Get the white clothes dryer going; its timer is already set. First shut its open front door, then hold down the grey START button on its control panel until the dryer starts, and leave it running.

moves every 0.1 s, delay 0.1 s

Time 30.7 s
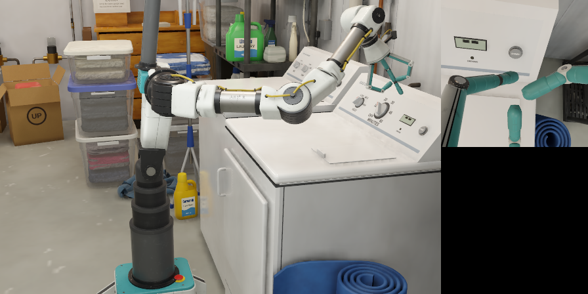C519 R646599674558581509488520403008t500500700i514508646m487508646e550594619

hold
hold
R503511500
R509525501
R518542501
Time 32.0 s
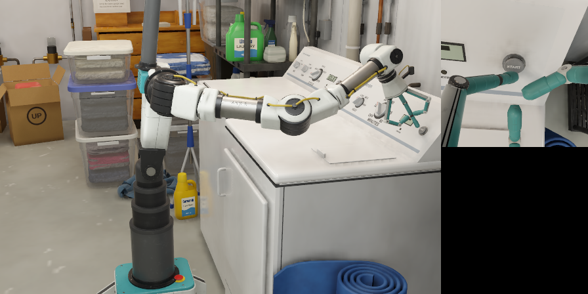C519 R664629675558581509487520403008t500500700i514508646m487508646e551604625

R508506503
hold
hold
hold
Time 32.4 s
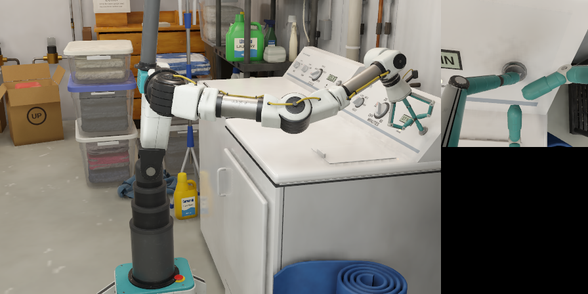C519 R667631676558581510488521403009t500501699i514508646m487508646e552604628

Rt500497502
hold
Rt500496502
hold
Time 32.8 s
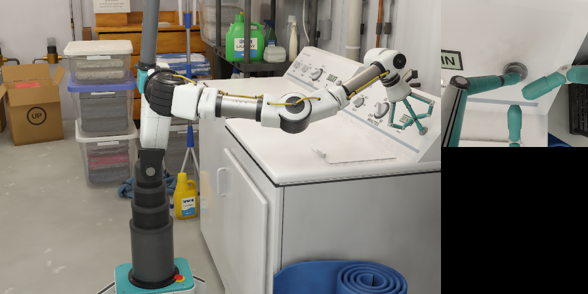C519 R667631676558581510488521403010t500502699i514508646m487508646e552604628

Rt500495502
Rt500495503
Rt500494503
hold
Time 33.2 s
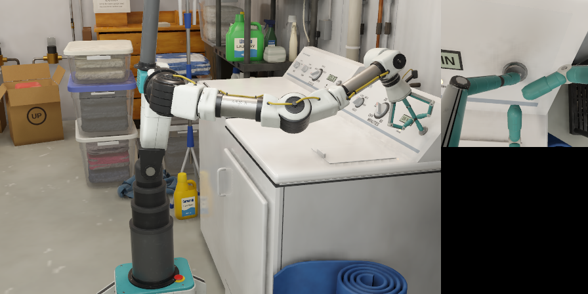C519 R667631676558581510488521403009t500502699i514508646m487508646e552604628

R499499499
R491493498t500493503
R482483496e498503489
R471469496
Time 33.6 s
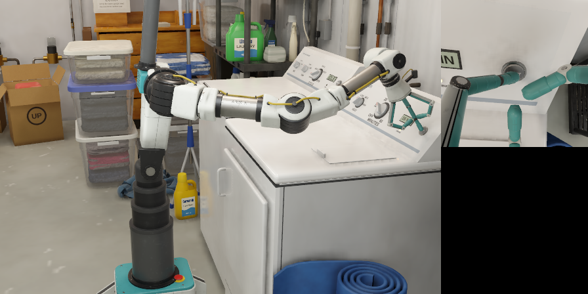C519 R667631676558581509487520403008t500499700i514508646m487508646e552604627

R464458495t500500499
R462452495t500504498
R463450495
R467451497t500503499
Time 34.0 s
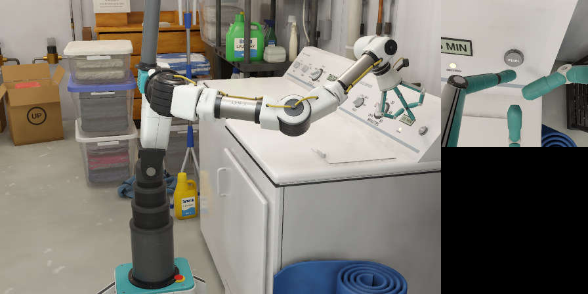C519 R657619674559580510488521403010t500497701i514508646m487508646e550603620

R471455497
R478464499
R485474499
R491485500
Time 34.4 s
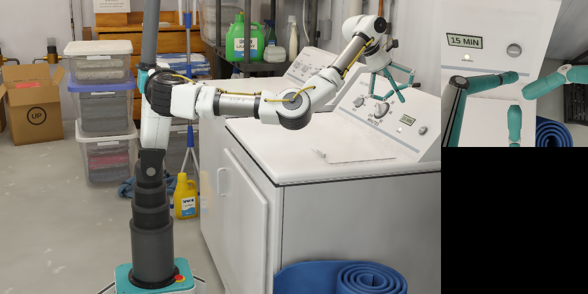C519 R647604673559580510488521403008t500500700i514508646m487508646e550597617

hold
hold
hold
hold
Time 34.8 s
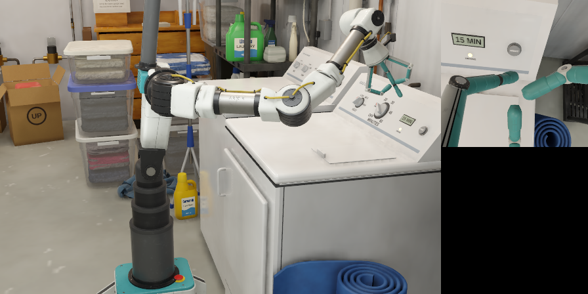C519 R645601672558581510488521403008t500500700i514508646m487508646e550595617

Rt500496501i502501505m498501505
Rt500472507i513507528m487507528
Rt500438507i539522549m461522548
Rt500428502i555532545m444532544
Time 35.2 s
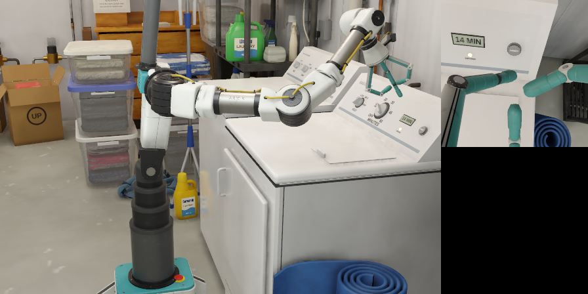C519 R645601672558581510488520403020t500491703i517510656m483510656e550595617

Rt500435492i547527523m453528523
Ri524514506
Ri514508500m487508500
hold
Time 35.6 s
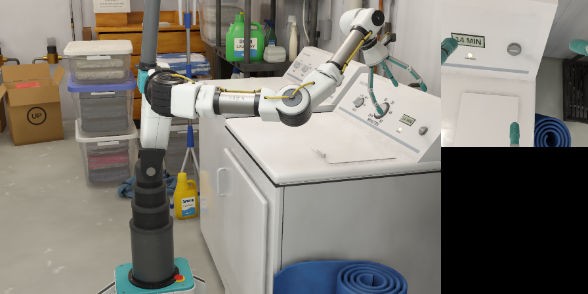C519 R645601672558581510488520403160t500412702i574543700m426543700e550595617

Ri505503499
hold
hold
hold
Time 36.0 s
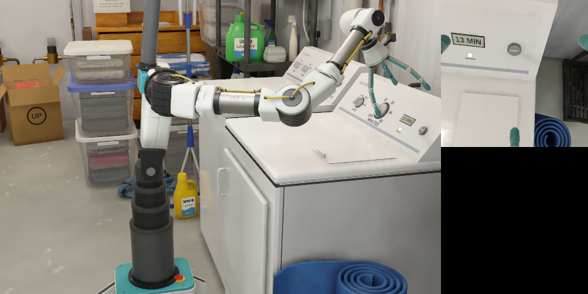C519 R645601672558581510488520403175t500404699i584548700m417549700e550595617

hold
hold
hold
hold
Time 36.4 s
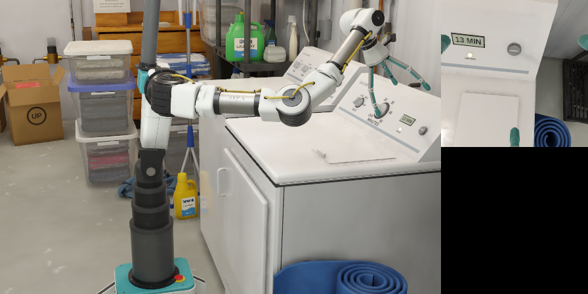C519 R645601672558581510488520403175t500404699i584548700m417549700e550595617

hold
hold
hold
hold
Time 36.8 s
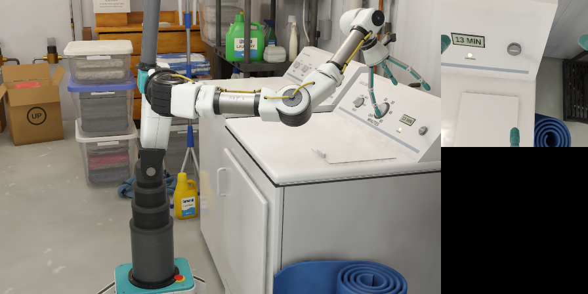C519 R645601672558581510488520403175t500404699i584548700m417549700e550595617

hold
hold
hold
hold
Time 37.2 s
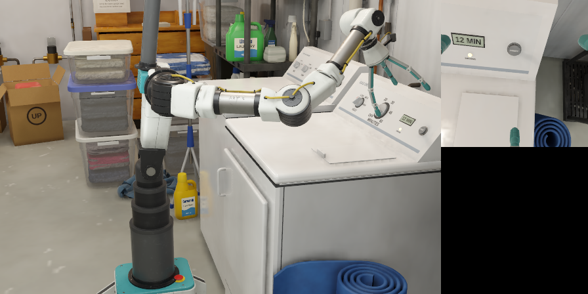C519 R645601672558581510488520403175t500404699i584548700m417549700e550595617

done
